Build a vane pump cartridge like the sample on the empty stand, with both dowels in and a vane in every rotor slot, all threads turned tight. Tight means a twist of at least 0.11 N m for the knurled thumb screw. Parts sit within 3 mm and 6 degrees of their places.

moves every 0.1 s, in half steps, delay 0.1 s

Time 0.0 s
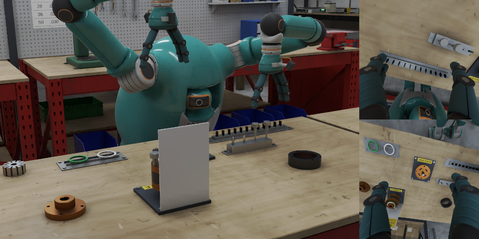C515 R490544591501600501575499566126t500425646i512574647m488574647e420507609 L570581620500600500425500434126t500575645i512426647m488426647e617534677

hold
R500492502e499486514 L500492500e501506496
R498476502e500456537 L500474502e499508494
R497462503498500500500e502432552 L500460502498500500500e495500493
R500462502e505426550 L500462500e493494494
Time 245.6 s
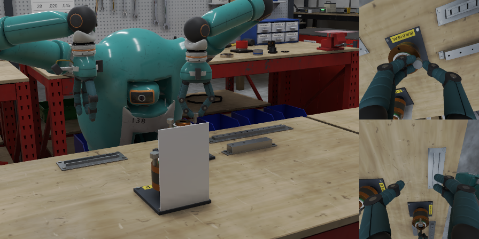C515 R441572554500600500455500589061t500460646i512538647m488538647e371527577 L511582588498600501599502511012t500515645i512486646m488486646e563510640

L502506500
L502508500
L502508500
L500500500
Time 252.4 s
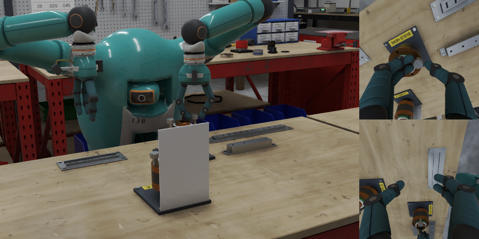C515 R441572554500600500455500589061t500460646i512538647m488538647e371527577 L511583588500600500598500519017t500518645i512483646m488484647e563510640

L500500502500434500500t500496500i500504500m500504500
L500498502500476500500t500498499i500501500m500501499
Lt500494497i500503499m500504498
L500500500t500492497i500505498m500506498
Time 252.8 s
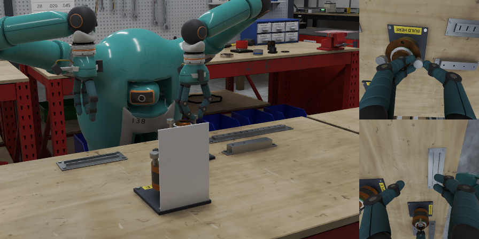C515 R441572554500600500455500589061t500460646i512538647m488538647e371527577 L511583588500600500588500547013t500516645i512484646m488486646e561507640

L500500500500508500500
L500498498500548500500i500506498
L500500498500590500500t500493497
L500500498500612500500t500492497
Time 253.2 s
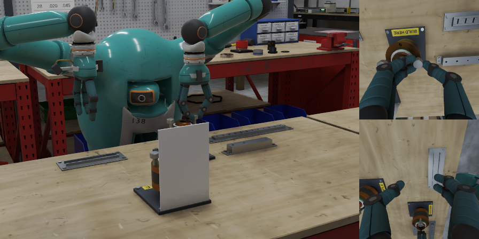C515 R441572554500600500455500589061t500460646i512538647m488538647e371527577 L511583588500600500599500515012t500515645i512485646m488487646e563510640

L500500498500616500500t500491497i500506498m500506498
L498500498500616500500t500490496i500507497m500507497e508522492
L498500500500616500500t500489496i500508497m500508497
L498500500500616500500
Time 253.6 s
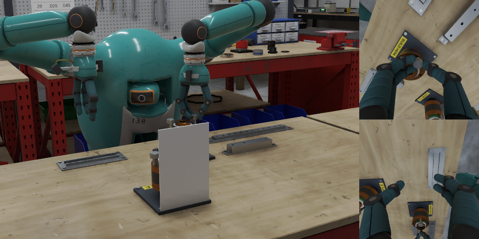C515 R441572554500600500455500589061t500460646i512538647m488538647e371527577 L511583588500600500576500436011t500515645i512486646m488487646e565515638

L498500500502616500500
L498500500502614500500
L498500502500616500500e504514496
L498500502500616500500
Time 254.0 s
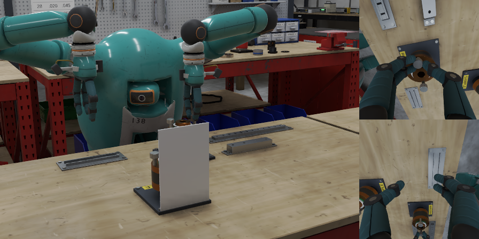C515 R441572554500600500455500589061t500460646i512538647m488538647e371527577 L510583587500600500501500400011t500514645i512486646m488487646e567520636

L500500502500616500500
L500500502500616500500
L500500504500618500500
L500500502500616500500
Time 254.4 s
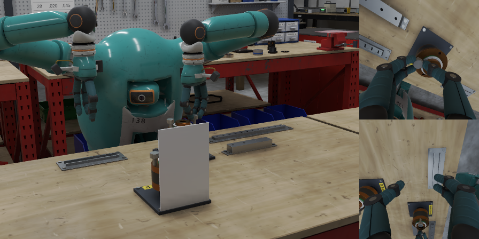C515 R440572554500600500455500589061t500460646i512538647m488538647e371526577 L510583588500600500425500434011t500515645i512486646m488487646e568525635

L502500502500614500500e502514496
L502500502500616500500
L502500502500616500500
L502500502500616500500
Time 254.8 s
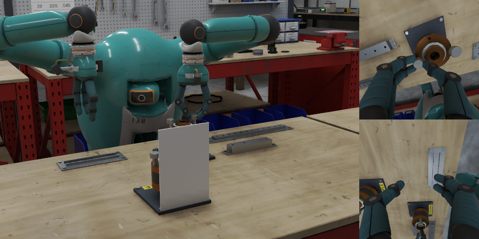C515 R440572554500600500455500589061t500460646i512538647m488538647e371526577 L510583588500600500401500513011t500515645i512486646m488487646e569529634

L502500502500618500500
L502500502500616500500e500512496
L504500500500616500500
L504500500500616500500
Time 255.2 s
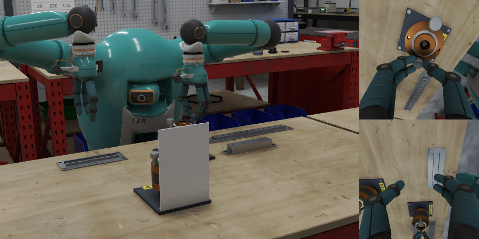C515 R441572554500600500455500589061t500460646i512538647m488538647e371527577 L510583589500600500445500584011t500515645i512486646m488487646e570532634

L504500500500616500500
L502500500500616500500
L502500498500614500500t500492496i500506498m500506498e500510498
L502500498500616500500t500497499i500502499m500502499
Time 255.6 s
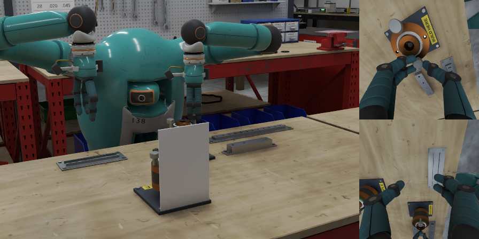C515 R441572554500600500455500589061t500460646i512538647m488538647e371526577 L511583589500600500527500596011t500515645i512486646m488487646e570536633

L502500498500608500500t500501500i500499500m500499500
L502500500502568500500t500502500i500498500m500498500
L500500500500526500500t500503500i500497500m500497500
Lt500503500i500497500m500496500
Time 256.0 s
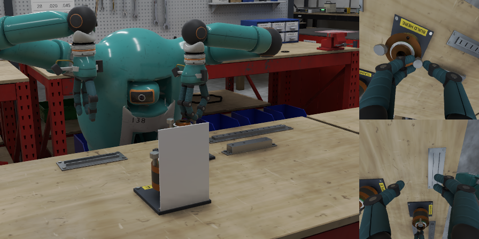C515 R441572554500600500455500589061t500460646i512538647m488538647e371526577 L511583588500600500572500570016t500517645i512483646m488485646e570538633

L500500500500500500500
Lt500502500i500500499
L500500500500492500500i500501500m500498500
L498500500500452500500t500501500i500500501
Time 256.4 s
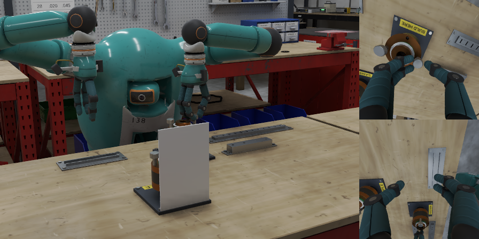C515 R441572554500600500455500589061t500460646i512538647m488538647e371526577 L511584588500600500570500571021t500520646i512482646m488482646e570538633

L498498502500408500500t500501500i500499501
L496498502500388500500e498482502
L498500500500386500500
L498500500500384500500
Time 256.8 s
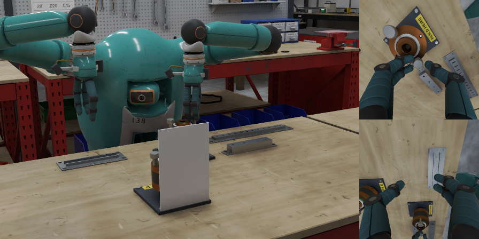C515 R441572554500600500455500589061t500460646i512538647m488538647e371527577 L510583589500600500503500600022t500521646i512481647m488481646e570535633

L498498500500384500500e498480504
L498500500500384500500
L500500498500384500500
L500502498500384500500
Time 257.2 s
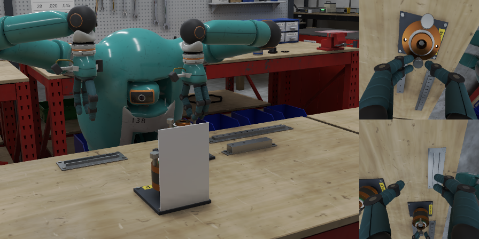C515 R441572554500600500455500589061t500460646i512538647m488538647e371526577 L510583588500600500426500568023t500521646i512481647m488481646e569532634

L500500498500384500500e496478504
L500498498500384500500
L500498498500384500500
L500502500500384500500
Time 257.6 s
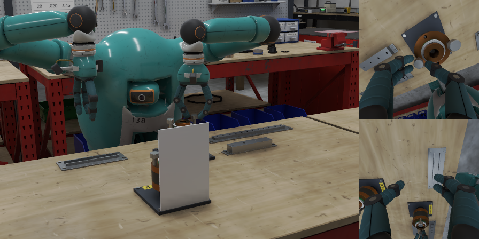C515 R441572554500600500455500589061t500460646i512538647m488538647e371526577 L510583588500600500401500488023t500521646i512481647m488481646e569528635

L500500498500384500500
Re500500500 L502500498500386500500e494476506
L500500498500384498500
L502500500500384498500
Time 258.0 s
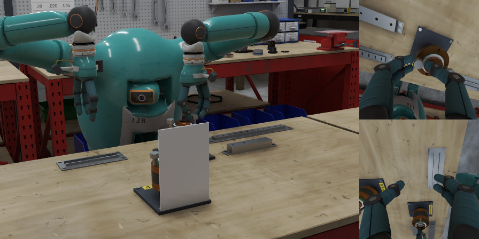C515 R441572554500600500455500589061t500460646i512538647m488538647e371526577 L510583588500600500443500418023t500521646i512481647m488481646e568523636

L502500500500384500500
L502500500500386500500
L502500500500384500500e492472508
L502500500500384500500
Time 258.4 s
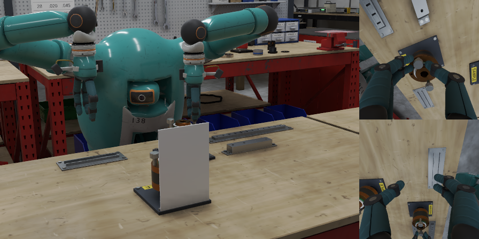C515 R441572554500600500455500589061t500460646i512538647m488538647e371526577 L511584588500600500525500403023t500521646i512481647m488481646e566519637

L500498502500384500500
L500500502500384500500
L502500502500384500500
L502500502500384500500
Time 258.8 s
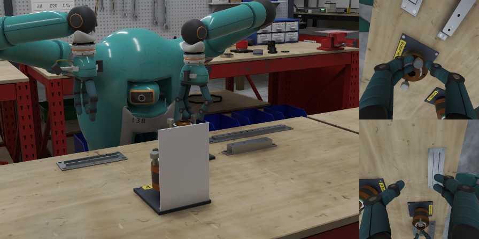C515 R441572554500600500455500589061t500460646i512538647m488538647e371526577 L511583588500600500590500456023t500521646i512481647m488481646e565514638

L500498502500384500500t500496500i500504500m500504500e486470508
L498500502500384500500t500495500i500505500
L498500502500392500500t500495500i500505500m500504500
L500500500500432500500t500498500i500501500m500501500
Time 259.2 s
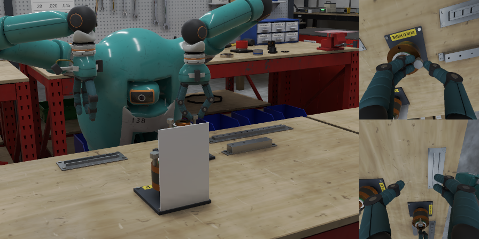C515 R441572554500600500455500589061t500460646i512538647m488538647e371526577 L511583588500600500593500537015t500517646i512485647m488484646e562509640

L500500500500474500500t500497498i500502499m500502499
Lt500492497i500505498m500505498
L500500500t500492497m500505498
L500498500500508500500i500505498
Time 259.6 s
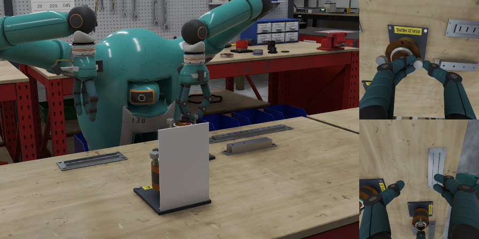C515 R441572554500600500455500589061t500460646i512538647m488538647e371526577 L511583588500600500588500547012t500515645i512486646m488485646e562508640

L500498498500548500500t500492497i500506498m500506498
L500498498500592500500
L500498498500612500500
L500500498500616500500t500491496i500507497m500506498e510522494
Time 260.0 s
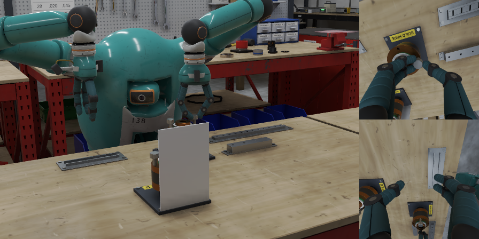C515 R441572554500600500455500589061t500460646i512538647m488538647e371526577 L511583588500600500600500493012t500515645i512486646m488486646e564512639

L500500498500614500500t500490496i500508497m500507498
L500498498500616500500
L500498500500616500500t500490496
L498500500500616500500m500508497
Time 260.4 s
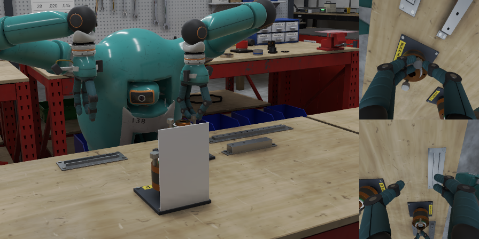C515 R441572554500600500455500589061t500460646i512538647m488538647e371527577 L511583588500600500560500420011t500515645i512487646m488486646e566517638

L498500500500616500500e506520494
L498498500500614500500
L498500500500616500500
L500500500500616500500
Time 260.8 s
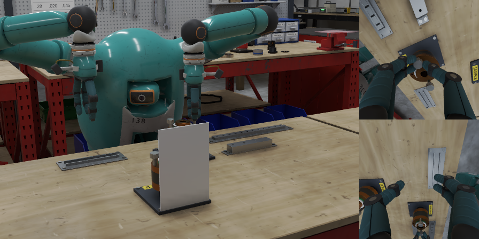C515 R441572554500600500455500589061t500460646i512538647m488538647e371526577 L510583588500600500480500402011t500515645i512487646m488486646e567522636

L500500502500616500500e504516496
L500500502500614500500
L500500502500616500500
L500500502500616500500
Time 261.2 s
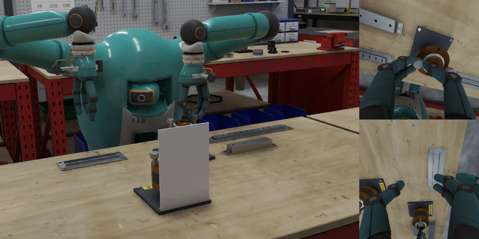C515 R440572554500600500455500589061t500460646i512538647m488538647e371526577 L510583588500600500413500452011t500515645i512487646m488486646e568526635

L500500502500616500500e504514498
L500500502500616500500
L500500502500616500500
L502500502500616500500
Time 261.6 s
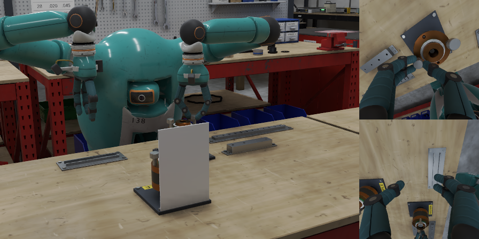C515 R441572554500600500455500589061t500460646i512538647m488538647e371526577 L510583588500600500406500535011t500515645i512487646m488486646e569530634

L502500502500616500500
L502500502500616500500e502512498
L502500500500616500500
L502500500500616500500
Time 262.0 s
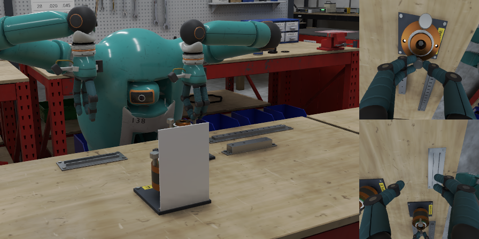C515 R441572554500600500455500589061t500460646i512538647m488538647e371526577 L510584588500600500465500594011t500515645i512487646m488486646e570534634

L502500500502614500500
L502500500502616500500t500492497i500505498m500505498
L502500500500616500500t500497499i500502499m500502499e500508498
L502500500500608500500t500501500i500499500m500499500
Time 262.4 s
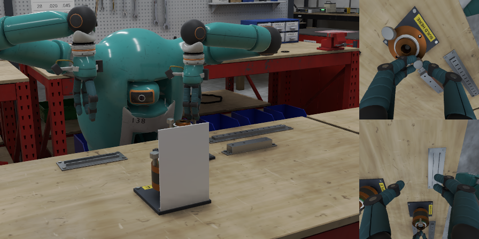C515 R441572554500600500455500589061t500460646i512538647m488538647e371527577 L510584589500600500548500588012t500515645i512487646m488486646e570537633

L502500500500570500500t500502500i500498500m500498500
Lt500503500i500497500m500497500
L500500500500504500500t500503500
hold
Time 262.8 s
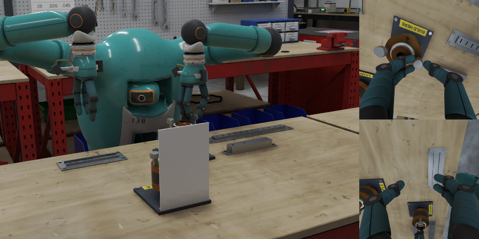C515 R441572554500600500455500589061t500460646i512538647m488538647e371527577 L511584588500600500572500569018t500518645i512483646m488483646e570538633

L500500500500492500500i500499500
L498498500500452500500t500501500i500498500m500499500
L498498500500410500500
L500498500500388500500t500501500
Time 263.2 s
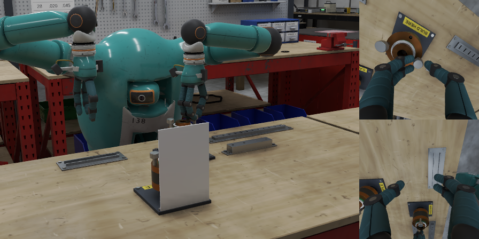C515 R441572554500600500455500589061t500460646i512538647m488538647e371527577 L510583588500600500545500589021t500520645i512482646m488482646e570537633

L500500500500384500500m500499500e500484504
L498500500500384500500
L498500500500384500500
L498500500500384500500e498480504
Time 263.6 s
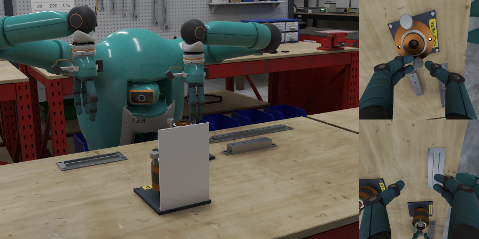C515 R441572554500600500455500589061t500460646i512538647m488538647e371526577 L510583588500600500462500593022t500520645i512481646m488481646e569534633

L500500498500384500500
L500498498498386500500
L498500500500384500500
L498500500500384500500
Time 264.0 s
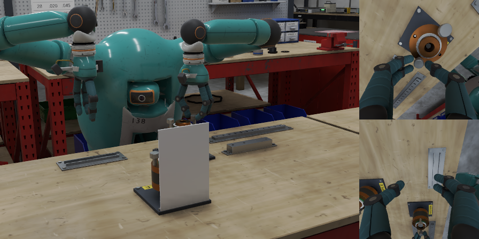C515 R441572554500600500455500589061t500460646i512538647m488538647e371527577 L510583588500600500405500532022t500520645i512481646m488481646e569530634

L500500498500384500500e494480502
L502498498500386498500
L500500498500386500500
L500502498500386500500e496480504
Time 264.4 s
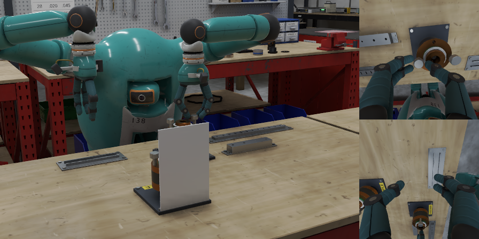C515 R441572554500600500455500589061t500460646i512538647m488538647e371526577 L510583588500600500414500449022t500520645i512481646m488481646e568526635

L502500498500384500500
L502498500500382500500
L502502500500382500500e492478504
L502498500500384500500
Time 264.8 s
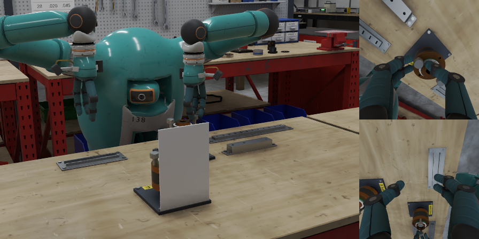C515 R441572554500600500455500589061t500460646i512538647m488538647e371526577 L510583588500600500482500402022t500520645i512481646m488481646e567522636

L502500500500384500500
L502498500500384498500
L500500502500386500500e490474506
L500500502500384500500
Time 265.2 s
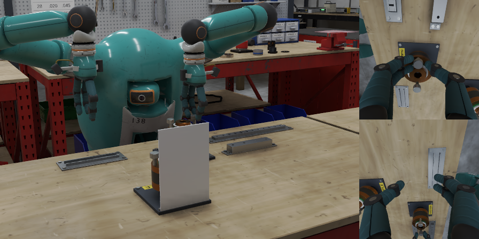C515 R441572554500600500455500589061t500460646i512538647m488538647e371526577 L511583588500600500563500422022t500520645i512481646m488481646e566517638

L502500502500384500500
L500500500500384500500
L500498500500384500500t500496500i500503500m500503500
L500500502500384500500t500495500i500504500e484470508
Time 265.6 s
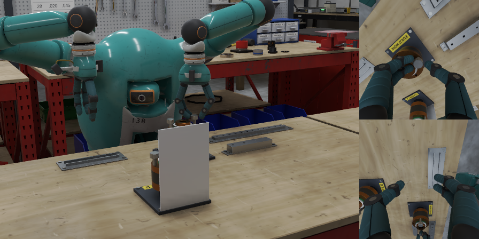C515 R441572554500600500455500589061t500460646i512538647m488538647e371526577 L511583588500600500600500497021t500520645i512482646m488481646e564512639

L500500502500392500500m500504500
L500500502500432500500t500496500i500504500m500504500
Lt500501500
L500500500t500496498i500502499m500501499
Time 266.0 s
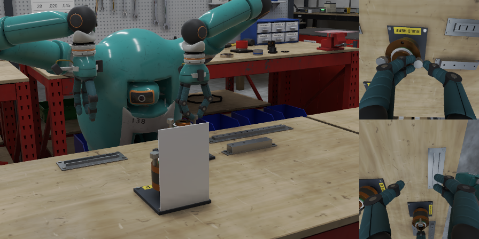C515 R441572554500600500455500589061t500460646i512538647m488538647e371527577 L511583588500600500588500547014t500516646i512485646m488485646e562508640

Lt500492496i500504498m500504498
L500500500500508500500t500488495i500507497m500507497
L500500500500548500500
L500500498500590500500
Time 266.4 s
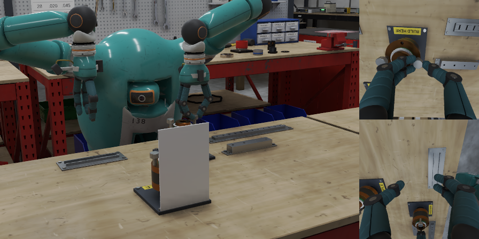C515 R441572554500600500455500589061t500460646i512538647m488538647e371527577 L511583588500600500594500533011t500514644i512486646m488485646e563509640

L500500498500610500500
L500500498500614500500
L498500500500616500500e510522494
L498500500500616500500
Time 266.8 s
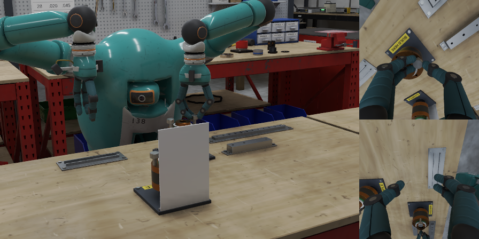C515 R441572554500600500455500589061t500460646i512538647m488538647e371527577 L511583588500600500588500453011t500514644i512486646m488486645e565515638

L498500500500616500500
L498500500500616500500
L498500500500616500500e506520494
L498500500500616500500
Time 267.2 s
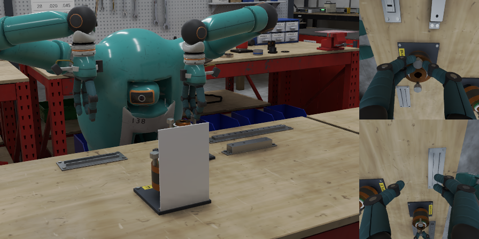C515 R441572554500600500455500589061t500460646i512538647m488538647e371527577 L511583587500600500521500402011t500514645i512486646m488486645e567520637

L498500502500614500500
L500500502500616500500
L500500502500618500500e504516496
L500500502500616500500
